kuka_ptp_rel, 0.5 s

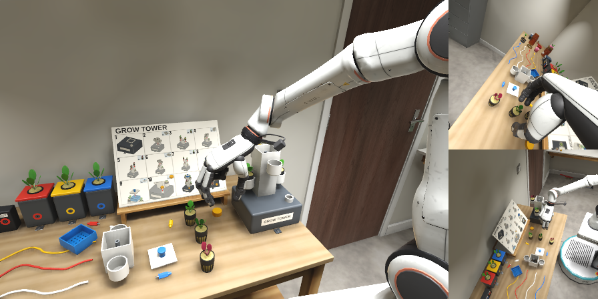R joints -19 6 116 28 63 -114, 458 278 197, 0 -1 -100, 0 100 -1, 57, tips 21 27 176, 34 106 178, 9 105 178, -14 57 94, -31 55 84. Torso joints 506. Base. Camera -140 394 616, 90 -17 -39, -17 -98 3

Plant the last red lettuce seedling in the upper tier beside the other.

PTP_REL {A1 -9.13, A2 0.00, A3 10.03, A4 12.71, A5 -14.29, A6 0.17}
